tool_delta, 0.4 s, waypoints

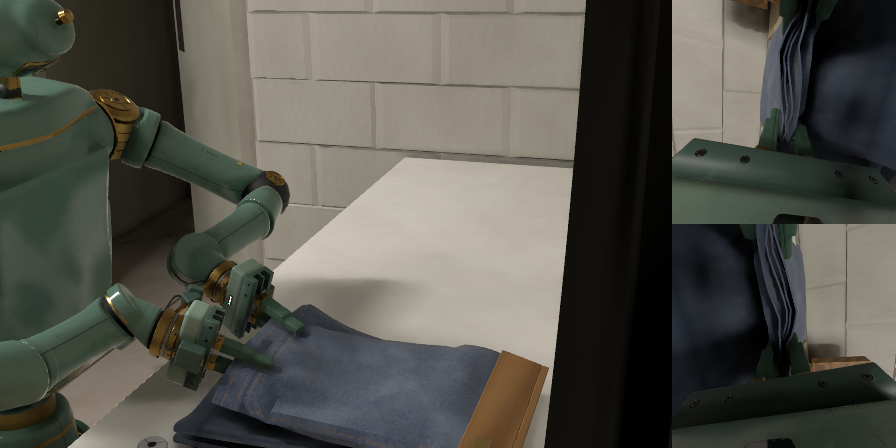R -125 590 1078, 92 37 -11, 36 -93 -3, 15. L -86 587 1182, 76 36 -54, -29 93 21, 15. Base. Camera 700, -1 33 94, 100 4 0

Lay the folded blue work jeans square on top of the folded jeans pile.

R508472480491500500495 L506529480509500500494
